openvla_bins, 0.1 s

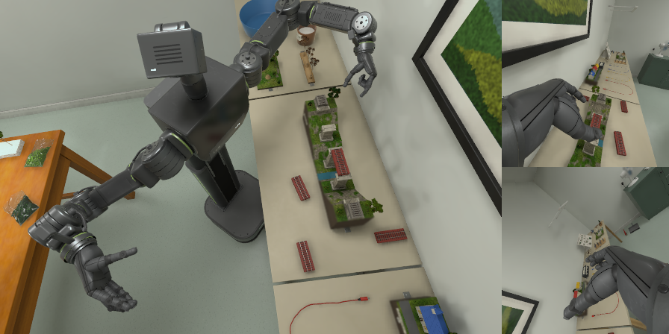R -234 215 477, 100 -1 -6, 0 98 -21, 81, tips 13 -10 103, 18 89 104, 3 90 105, -11 90 102, -24 88 86. L 355 -268 848, -44 77 47, -68 -62 38, 37, tips 12 -6 105, 12 -73 106, 6 -36 62, -9 -33 55, -18 -33 50. Base. Camera 1115, -10 -43 -90

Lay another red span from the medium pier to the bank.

151 118 123 155 132 102 255 128 128 128 128 128 128 128 128 128 128 128 128 128 128 128 128 128 128 128 128 128 117 128 128 128 128 128 128 128 128 128 128 128 128 128 128 128 128 128 128
